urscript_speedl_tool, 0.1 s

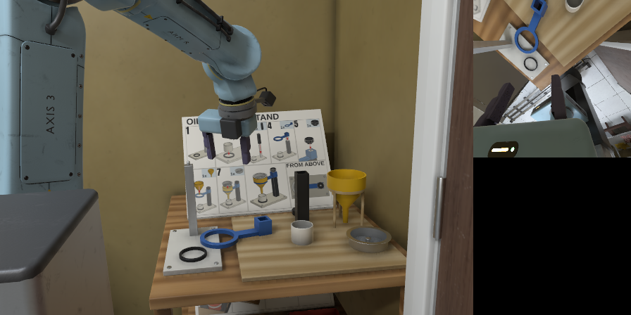R 5 171 725, 7 96 27, 89 6 -45, 66. Base. Camera 1258, -1 23 97, 100 5 0

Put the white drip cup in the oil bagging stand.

speedl(in_tool([0.102, 0.124, 0.180, -0.10, 0.21, 0.03]), a=5)
rq_move(34)
set_base([0.000, 0.003, 0.00])
